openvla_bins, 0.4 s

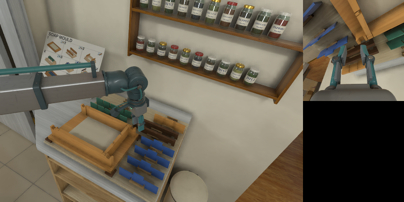R -57 99 731, -1 75 66, -57 -55 61, 34. Camera 639, 13 -79 -60

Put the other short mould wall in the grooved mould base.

180 112 162 123 214 162 91
